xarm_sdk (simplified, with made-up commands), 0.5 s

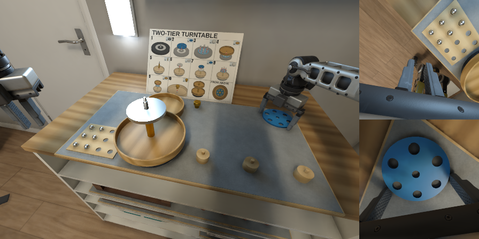R 568 -402 23, 0 0 -100, -87 -49 0, 110. L 419 340 170, -1 0 -100, 31 -95 0, 20. Base. Camera 124 -4 422, 75 -4 -66, -5 -100 0
right.set_servo_cartesian([568.0, -402.1, 23.0, -179.9, 0.0, -60.7])
right.set_gripper_position(850)
left.set_servo_cartesian([419.4, 339.9, 170.4, -179.9, 0.3, 17.8])
left.set_gripper_position(152)
base.move(0.0, 0.0, 0.0)

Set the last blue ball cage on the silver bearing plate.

right.set_servo_cartesian([568.4, -402.7, 22.2, -179.8, 0.0, -60.7])
right.set_gripper_position(719)
left.set_servo_cartesian([419.3, 340.0, 170.4, -179.9, 0.3, 17.8])
